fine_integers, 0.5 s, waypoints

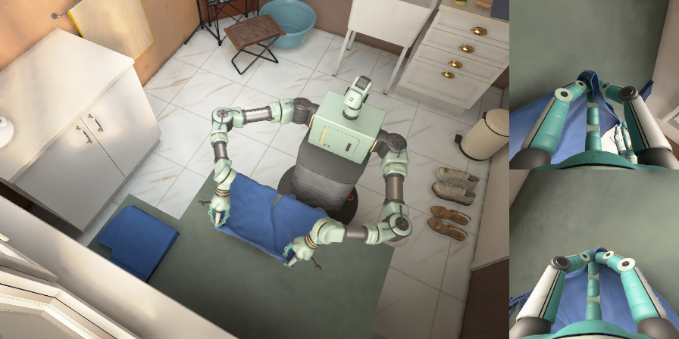R 660 -317 882, 59 10 -80, -72 -38 -58, 2, tips 0 -7 147, 4 8 147, -10 5 147. L 663 17 883, 49 -35 -80, 86 9 50, 0, tips 0 9 148, 6 -6 149, -4 -6 147. Base. Camera 997 44 2183, -44 -23 -87, -47 88 0
66001,-31652,88208,-22115,14191,-6487,216,0,-717,14683,434,765,14690,-1022,477,14697,66271,1681,88259,17741,17578,1433,35,0,935,14793,610,-586,14852,-382,-552,14745,0,0,0

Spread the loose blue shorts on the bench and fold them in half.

65985,-31693,88320,-22094,14174,-6554,4094,0,2230,12503,-2827,-1610,11313,2662,-1527,11438,66220,1756,88344,17716,17571,1460,4695,0,-2351,12511,-3153,1848,11072,3040,1771,11181,6573,-5,-17
